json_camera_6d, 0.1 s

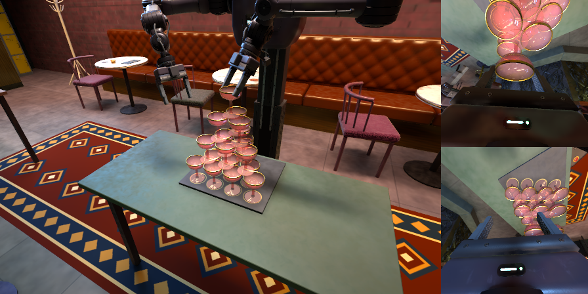R -167 -193 895, 28 94 21, 77 -35 53, 97. L 34 -201 794, -46 85 27, 42 47 -77, 77. Base. Camera 1399, -2 -85 -53
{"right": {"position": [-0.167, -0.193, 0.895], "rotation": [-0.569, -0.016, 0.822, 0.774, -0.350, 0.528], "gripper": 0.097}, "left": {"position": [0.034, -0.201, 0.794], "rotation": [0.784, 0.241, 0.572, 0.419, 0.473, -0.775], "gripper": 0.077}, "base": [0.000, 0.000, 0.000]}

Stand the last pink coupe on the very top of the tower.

{"right": {"position": [-0.167, -0.193, 0.895], "rotation": [-0.569, -0.018, 0.822, 0.774, -0.350, 0.528], "gripper": 0.097}, "left": {"position": [0.034, -0.201, 0.795], "rotation": [0.784, 0.242, 0.572, 0.419, 0.473, -0.775], "gripper": 0.092}, "base": [0.000, 0.000, 0.000]}
